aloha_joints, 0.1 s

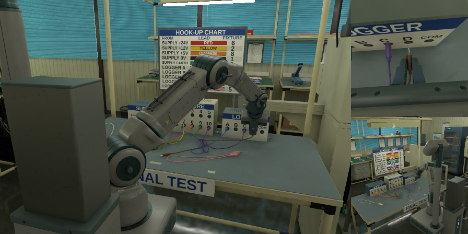R joints 41 49 13 69 11 36 -40, 702 -360 62, 51 -2 -86, -3 -100 0, 10. Torso joints 414. Base. Camera -499 -311 466, 93 26 -28, 27 -96 0
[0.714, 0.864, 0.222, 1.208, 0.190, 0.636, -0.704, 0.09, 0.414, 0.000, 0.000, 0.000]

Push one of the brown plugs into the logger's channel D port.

[0.712, 0.867, 0.221, 1.202, 0.190, 0.639, -0.700, 0.00, 0.414, 0.000, 0.000, 0.000]
